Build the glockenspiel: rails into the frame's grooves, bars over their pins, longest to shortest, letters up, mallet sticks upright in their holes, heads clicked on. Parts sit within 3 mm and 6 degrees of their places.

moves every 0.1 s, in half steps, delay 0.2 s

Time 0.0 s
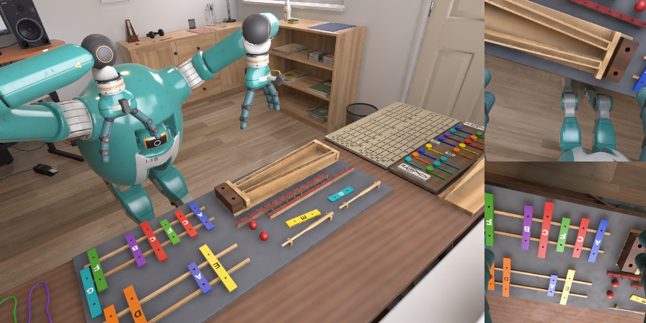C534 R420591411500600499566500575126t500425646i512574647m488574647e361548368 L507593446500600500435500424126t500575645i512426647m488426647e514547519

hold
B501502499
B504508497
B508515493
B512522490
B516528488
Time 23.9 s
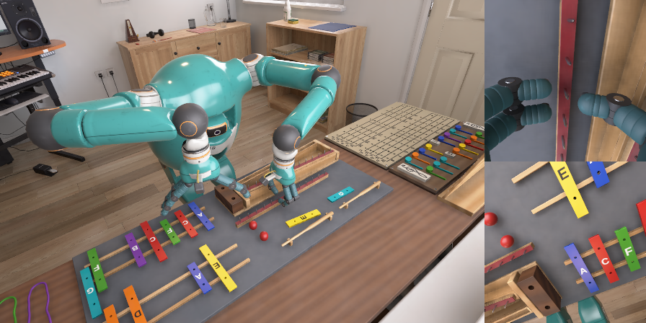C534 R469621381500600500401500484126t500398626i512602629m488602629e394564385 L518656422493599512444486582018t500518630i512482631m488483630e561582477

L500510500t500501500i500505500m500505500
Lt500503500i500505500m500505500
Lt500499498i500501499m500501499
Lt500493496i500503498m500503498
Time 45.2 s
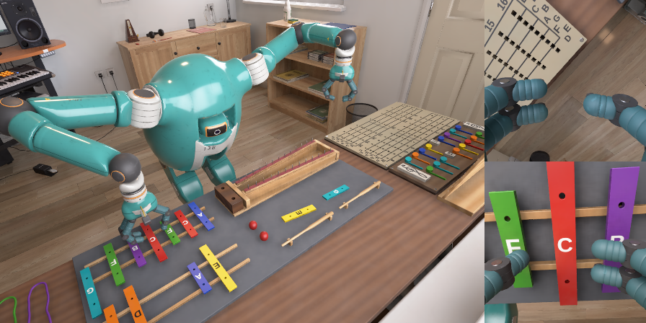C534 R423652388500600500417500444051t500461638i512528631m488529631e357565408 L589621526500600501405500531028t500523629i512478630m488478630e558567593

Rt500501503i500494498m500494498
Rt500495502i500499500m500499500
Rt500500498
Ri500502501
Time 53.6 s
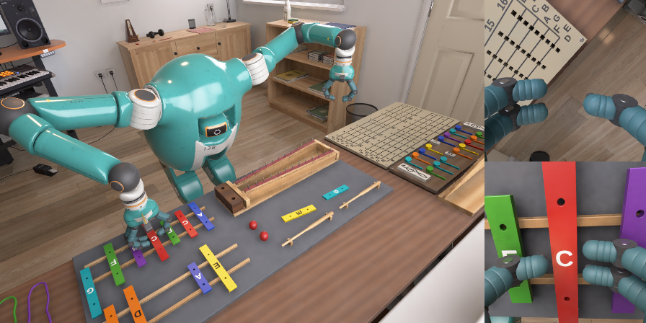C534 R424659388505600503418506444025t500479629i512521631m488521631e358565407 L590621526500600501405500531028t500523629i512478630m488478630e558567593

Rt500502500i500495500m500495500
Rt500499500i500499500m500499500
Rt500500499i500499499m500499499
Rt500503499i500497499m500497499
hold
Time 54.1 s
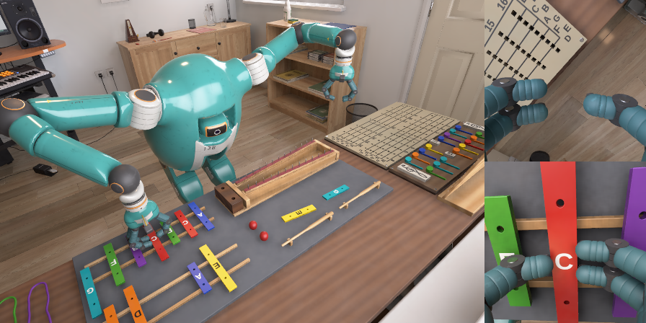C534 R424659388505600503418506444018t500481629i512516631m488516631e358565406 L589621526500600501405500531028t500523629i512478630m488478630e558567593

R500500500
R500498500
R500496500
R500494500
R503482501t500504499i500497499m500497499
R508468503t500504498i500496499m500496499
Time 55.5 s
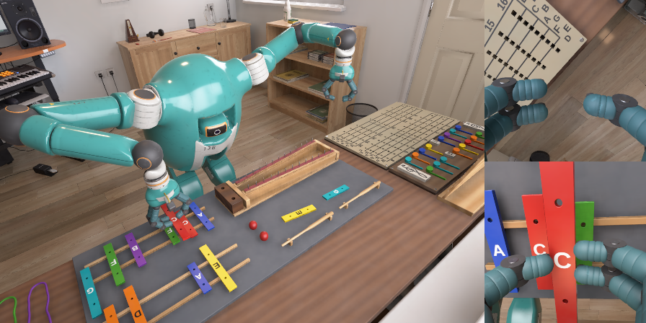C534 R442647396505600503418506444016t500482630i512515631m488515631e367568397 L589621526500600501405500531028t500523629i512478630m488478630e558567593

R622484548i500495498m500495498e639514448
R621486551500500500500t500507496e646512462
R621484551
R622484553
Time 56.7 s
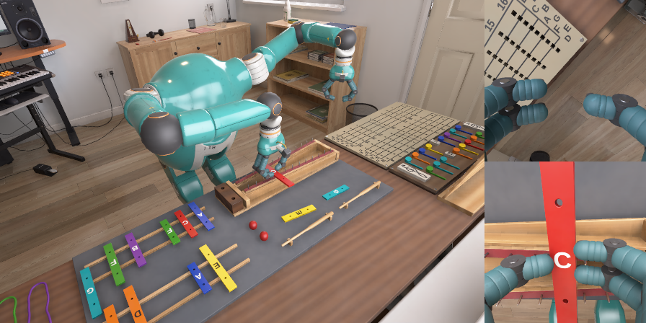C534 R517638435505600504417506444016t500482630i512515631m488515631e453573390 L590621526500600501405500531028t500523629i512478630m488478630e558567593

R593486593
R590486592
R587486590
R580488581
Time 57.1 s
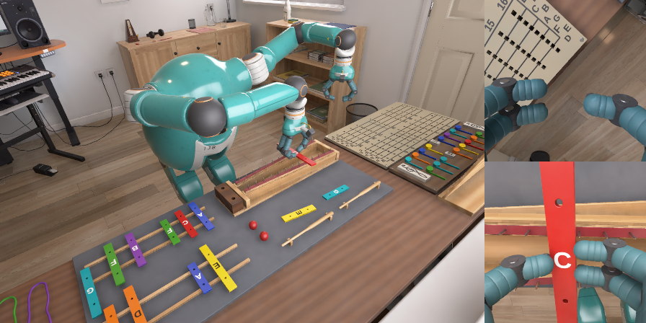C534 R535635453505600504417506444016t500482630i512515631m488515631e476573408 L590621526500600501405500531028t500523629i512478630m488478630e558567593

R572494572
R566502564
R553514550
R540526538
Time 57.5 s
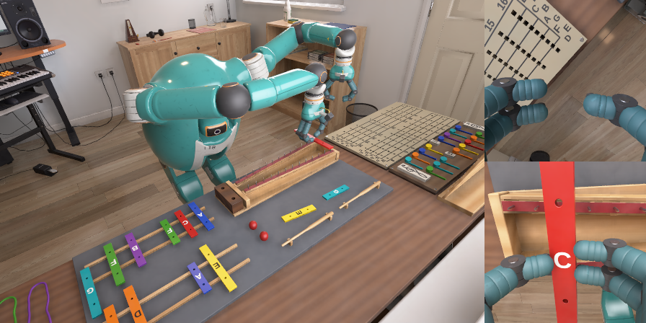C534 R553633472504600504417506444016t500482630i512515631m488515631e490573431 L590621526500600501405500531028t500523629i512478630m488478630e558567593

R525534521
R512536507
R504522498
hold
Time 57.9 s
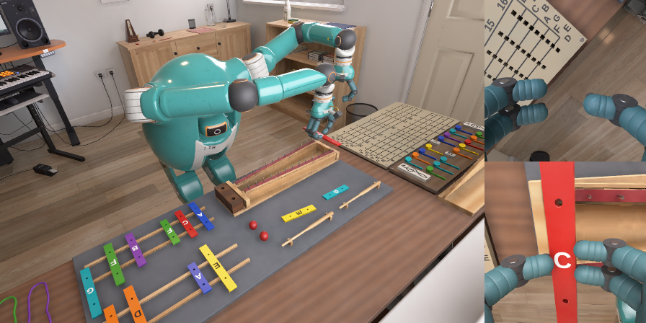C534 R564638483505600504417506444016t500482630i512515631m488515631e494578447 L590621526500600501405500531028t500523629i512478630m488478630e558567593

R500500500
hold
R500502500499500498500
R500506500502500495500
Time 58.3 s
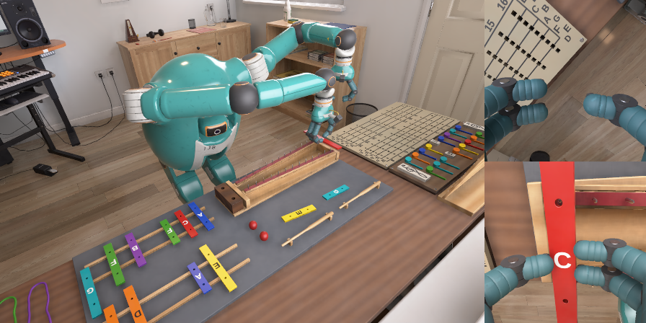C534 R564641483505600504417507444016t500482630i512515631m488515631e495579447 L589621525500600501405500531028t500523629i512478630m488478630e558567593

R500512500506500490500
R500512500507500492500
R498508501505500496500
R498510501
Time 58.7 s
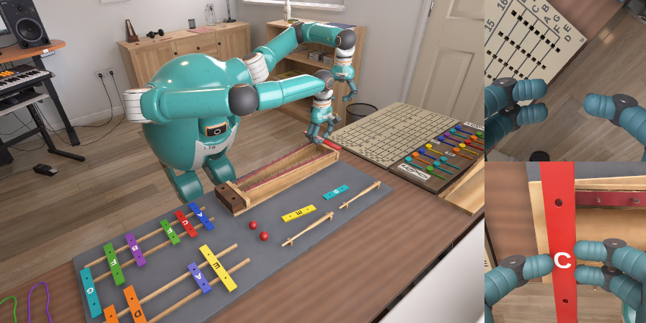C534 R565642483509599506418511444016t500482630i512515631m488515631e494580443 L590621526500600500405500531028t500523629i512478630m488478630e558567593

R500516500
R500522500
R500524500
R500516500i500496499m500497499
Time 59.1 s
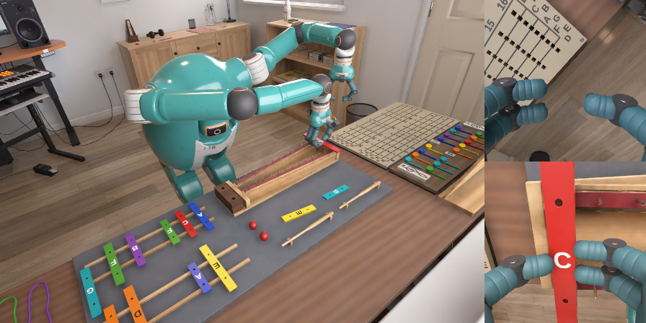C534 R564645483511599508418514445016t500482630i512515631m488515631e493581441 L589621526500600501405500531028t500523629i512478630m488478630e558567593

R502506499499500498500
hold
R500500500
Rt500505497i500497499m500497499
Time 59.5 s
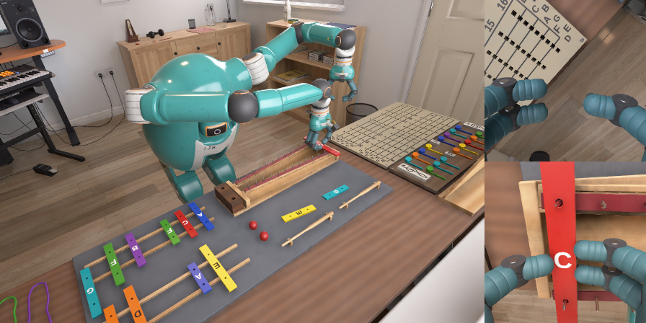C534 R564648484512599508418514444016t500482630i512515631m488515631e494583441 L589621526500600501405500531028t500523629i512478630m488478630e558567593

R500502500t500502499i500499500m500499500
Rt500499500i500501500m500501500
R500500500t500497500i500502500m500502500
R499494498t500496500i500504500m500504500
R497478495t500495500i500505500m500505500
R492462488t500495500i500507500m500507500
R477460469i500505499m500505499
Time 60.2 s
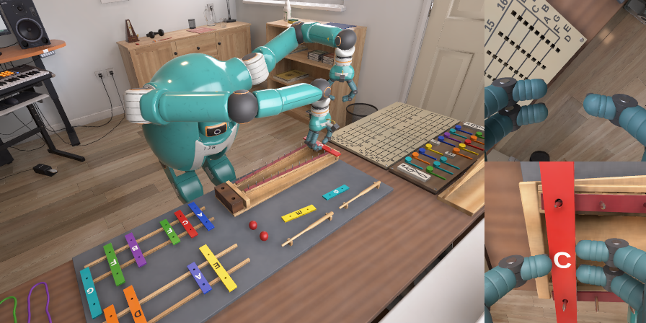C534 R564648483512599507418514444019t500480630i512516631m488516631e493583441 L589621526500600501405500531028t500523629i512478630m488478630e558567593

R463468445501500502500
R451484424499500503500e464476415
R440496411499500503500
R434504403499500503500
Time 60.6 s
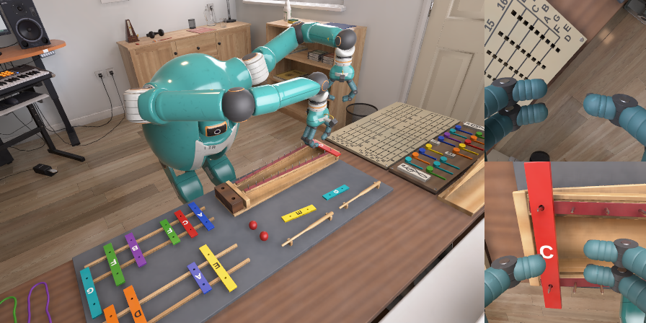C534 R560640477512599507418514444031t500475630i512523631m488523631e490578431 L590621526500600500405500531028t500523629i512478630m488478630e558567593

R429508396500500504500t500501500
R428510395
R428510395500500504500
R428508395498500505500
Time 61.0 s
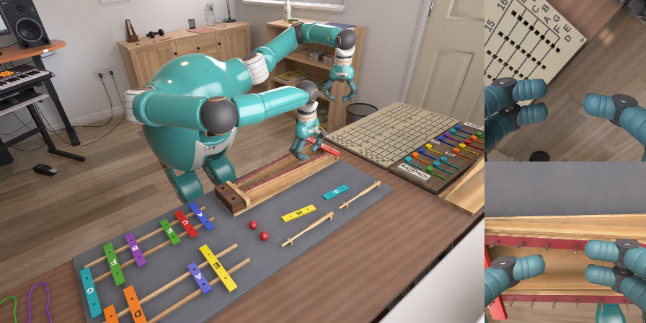C534 R546640456511599507418513444032t500475630i512523631m488523630e478576410 L590621526500600500405500531028t500523629i512478630m488478630e558567593

R430508394
R430508394
R428508395499500503500e410494450
R428508395497500504500
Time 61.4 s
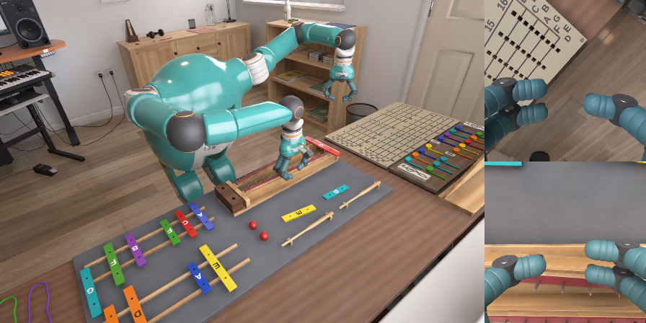C534 R530642433509599506418511444031t500476630i512523631m488523630e460576393 L590621526500600500405500531028t500523629i512478630m488478630e558567593

R428508395498500505500
R426510395
R424508399499500503500
R417508404497500504500
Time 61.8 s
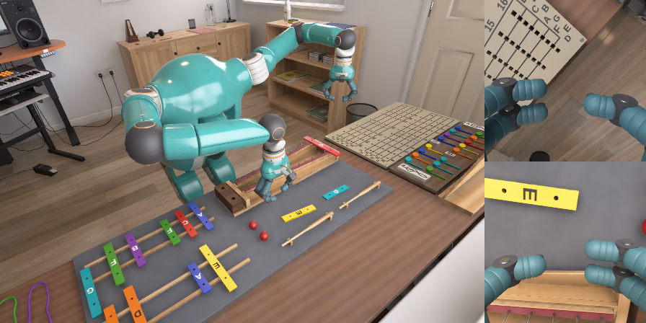C534 R514644410507600505417508444031t500476630i512523631m488523630e440576384 L589621526500600500405500531028t500523629i512478630m488478630e558567593

R413510409
R409510415499500503500e412492495
R404510419499500503500
R401508421497500504500
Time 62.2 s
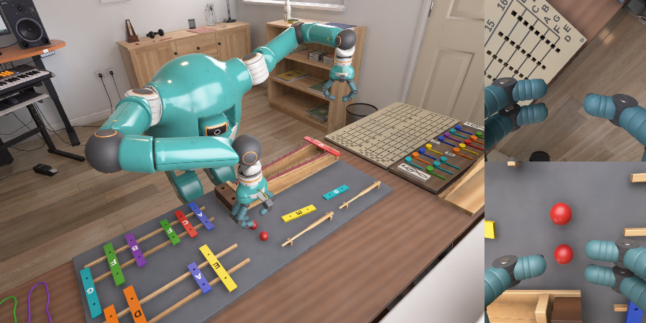C534 R496646388505600503417506444031t500476630i512523631m488523630e419577380 L590621526500600500405500531028t500523629i512478630m488478630e558567593

R401510421
R401510421
R401510421499500503500
R402508423497500504500e441488519
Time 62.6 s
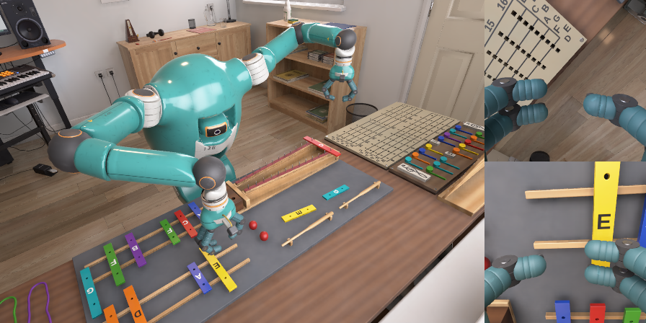C534 R477648373503600502417504444031t500476630i512523631m488523630e400576381 L589621526500600500405500531028t500523629i512478630m488478630e558567593

R405508425
R411508429
R416510434499500503500
R425508440
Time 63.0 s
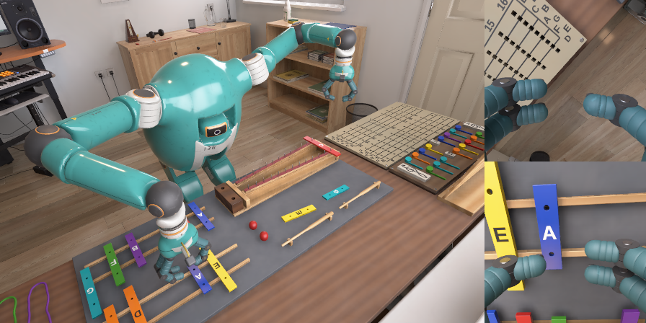C534 R453650354501600501417502444031t500476630i512523631m488523630e387574385 L590621526500600500405500531028t500523629i512478630m488478630e558567593

R433508447498500501500
R444508456
R452510463498500501500
R465516472
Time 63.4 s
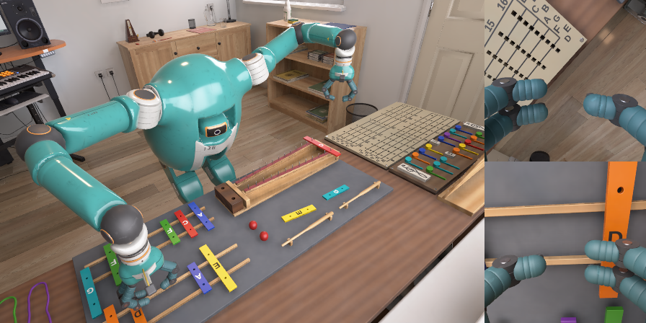C534 R438652342500600501417501444031t500476630i512523631m488523630e381575388 L589621526500600500405500531028t500523629i512478630m488478630e558567593

R475518481
R489512490
hold
hold
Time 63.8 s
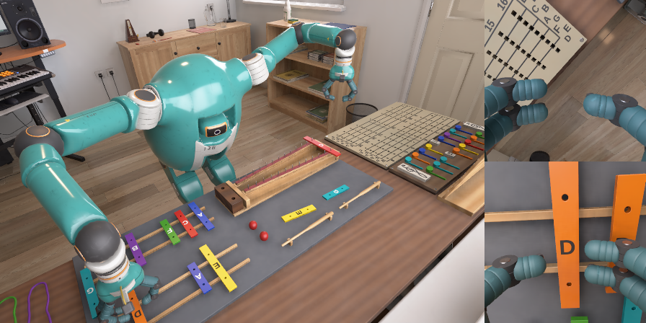C534 R428655335500600500417500444031t500476630i512523631m488523630e380576388 L589621526500600501405500531028t500523629i512478630m488478630e558567593

hold
R504514498498500501500t500505500i500495500m500495500
R505526497
R504522498i500495500m500495500
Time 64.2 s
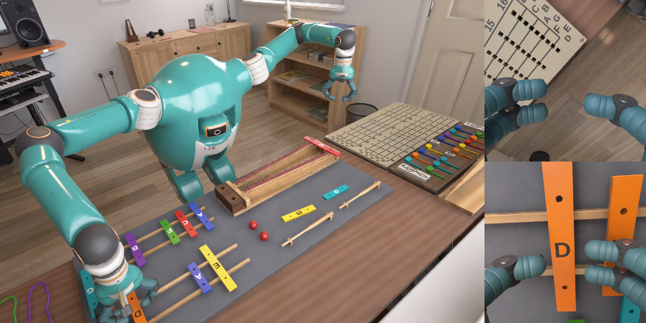C534 R427656334500600500417500444031t500476630i512523631m488523630e380576388 L589621526500600501405500531028t500523629i512478630m488478630e558567593

R500510500t500503500i500495500m500495500
Ri500495500m500495500
Rt500502500
Rt500505496i500495497m500495497
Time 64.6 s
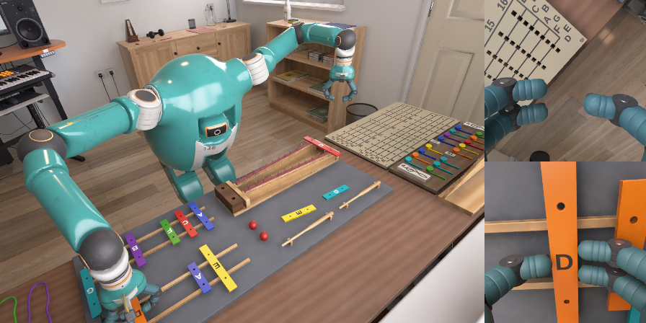C534 R428660334499600500417499444020t500481630i512517631m488517631e381577387 L589621526500600501405500531028t500523629i512478630m488478630e558567593

Rt500512492i500490494m500490494
Rt500515489i500487492m500487492
Rt500514491i500489494m500489494
R500500500t500515491i500487494m500487494
R500498500t500514493i500488495m500488495
R500496500t500512493i500489495m500489495
R502494499t500511493i500490495m500490495
R508484503t500510494i500491496m500491496
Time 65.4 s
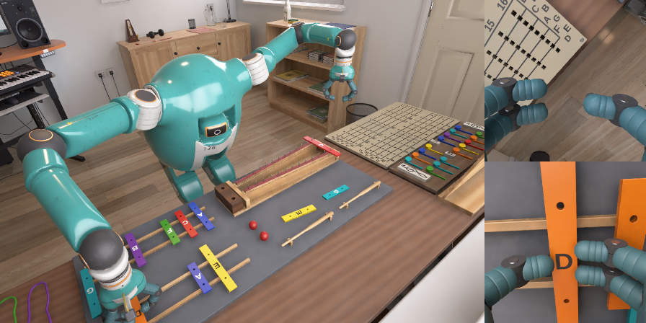C534 R428660334499600500417499444016t500482629i512515630m488515630e381577387 L590621526500600501405500531028t500523629i512478630m488478630e558567593

R518474509t500509495i500493497m500493497
R535474517t500508495e510488498
R551478524i500494497m500494497e517490494
R568482532t500507496e524496491
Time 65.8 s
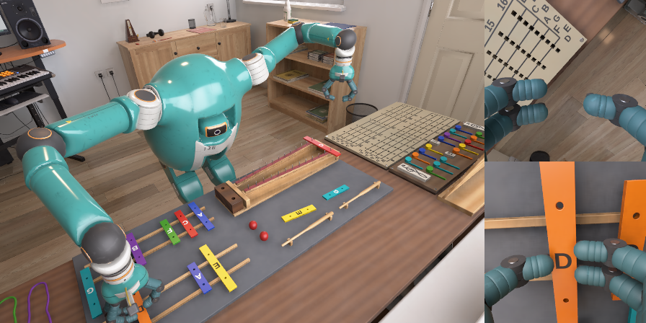C534 R431656335499600499417499444016t500482630i512515630m488515630e381576387 L589621525500600501405500531028t500523629i512478630m488478630e558567593

R578486538i500495498m500495498e533500486
R588488542t500506497e545500483
R597488547
R609488553
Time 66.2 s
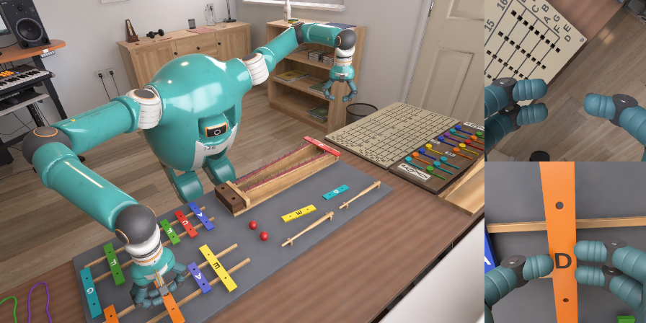C534 R446652342500600499417499444016t500482630i512515631m488515630e386575385 L589621526500600501405500531028t500523629i512478630m488478630e558567593

R614486555t500506496i500496498m500496498
R618486557
R619486556
R618486557e601498494
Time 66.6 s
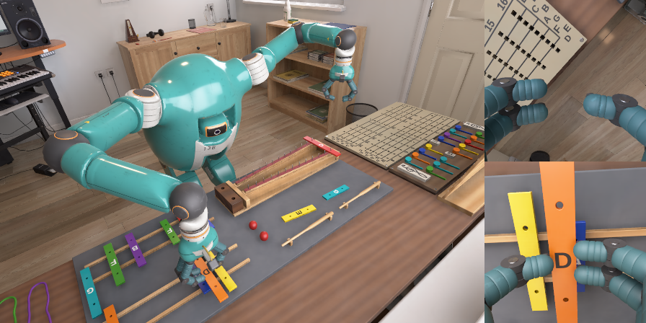C534 R470649354500600499417499444016t500482630i512515630m488515630e399576381 L589621525500600501405500531028t500523629i512478630m488478630e558567593

R615486561
R610486570
R602490580
R592488592
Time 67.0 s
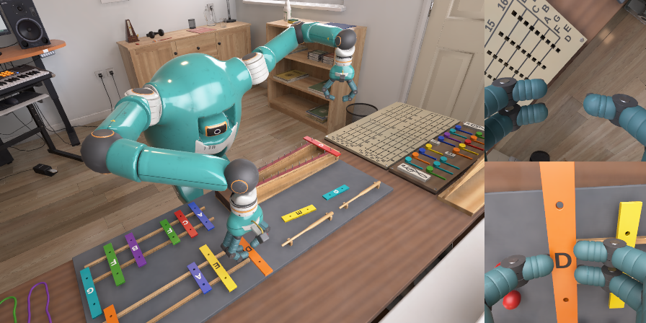C534 R493647365500600500417500444016t500482630i512515630m488515630e420577380 L590621525500600501405500531028t500523629i512478630m488478630e558567593

R579488602
R568488612
R560490618e573490528
R556490619e573490532
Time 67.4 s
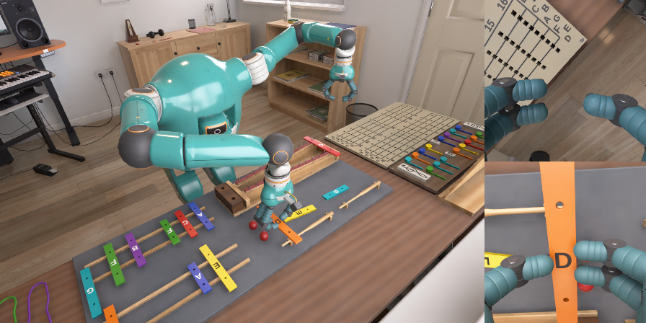C534 R513644385500600500417500444016t500482630i512515630m488515630e438577383 L590621525500600501405500531028t500523629i512478630m488478630e558567593

R556490619e573490538
R556490619
R556492619
R556492619
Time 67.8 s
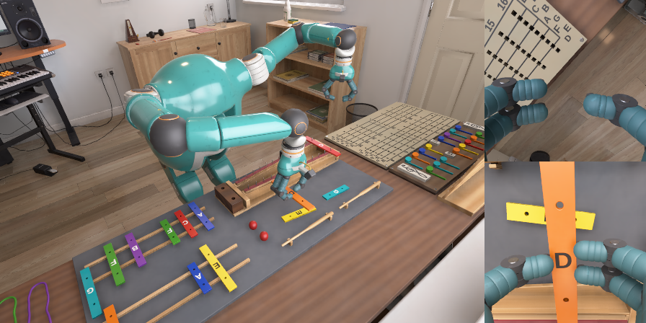C534 R528642414500600500417500444016t500482630i512515630m488515630e454575390 L590621526500600501405500531028t500523629i512478630m488478630e558568593

R556490619
R555490618
R555490616
R551490609
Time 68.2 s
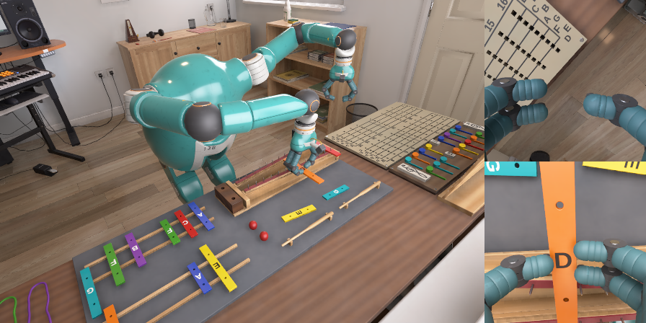C534 R540640440500600500417500444016t500482630i512515630m488515630e471574403 L590621526500600501405500531028t500523629i512478630m488478630e558567593

R548492601
R544494592
R538498581
R532502569
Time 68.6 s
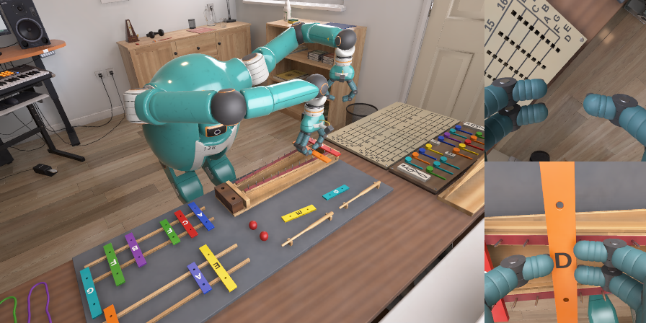C534 R551638463500600500417500444016t500482630i512515630m488515630e485574422 L590621526500600501405500531028t500523629i512478630m488478630e558567593

R527510558
R521518539
R513524523
R504518509
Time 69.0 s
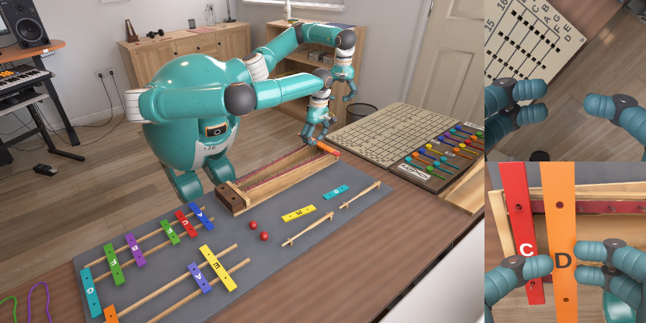C534 R558639477500600501417500444016t500482630i512515630m488515630e492576438 L590621526500600501405500531028t500523629i512478630m488478630e558567593

R501506502
hold
hold
R498500501
R498504501
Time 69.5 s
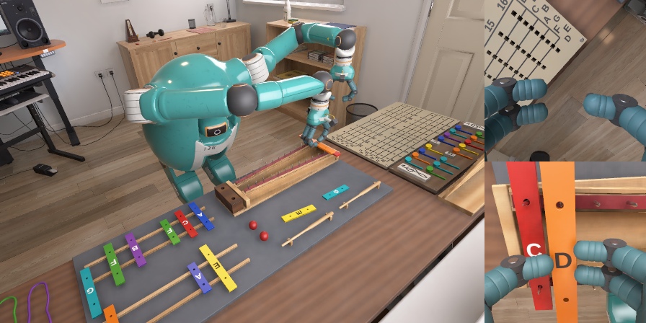C534 R559642479500600500417500444016t500482630i512515630m488515630e493578442 L589621525500600501405500531028t500523629i512478630m488478630e558567593

R498510501
R500516500
R500522500
R500524500
